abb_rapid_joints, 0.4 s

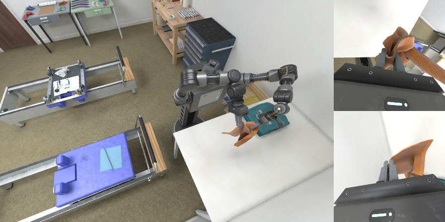R joints 160 9 -108 98 -73 27 90, 494 -74 1324, 64 -2 -77, -77 2 -64, 3. L joints 136 33 -117 102 -44 45 8, 508 121 1160, -1 -51 -86, 15 -85 50, 20. Torso joints 673. Base. Camera 705 -607 2081, -51 18 -84, 36 93 -2
T_ROB_R: MoveAbsJ [160.0,8.5,-108.5,98.4,-73.3,27.3,89.7], vmax, fine, tool0;
T_ROB_R: g_MoveTo 3.1;
T_ROB_L: MoveAbsJ [136.1,32.5,-116.5,102.1,-43.9,45.2,7.8], vmax, fine, tool0;
T_ROB_L: g_MoveTo 19.8;
Set_torso [673.4];
Set_base [0.0,0.0,0.0];

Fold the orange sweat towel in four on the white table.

T_ROB_R: g_MoveTo 4.4;
T_ROB_L: MoveAbsJ [136.5,32.3,-116.9,101.6,-44.5,46.0,7.4], vmax, fine, tool0;
T_ROB_L: g_MoveTo 41.9;
Set_base [0.1,0.0,0.0];
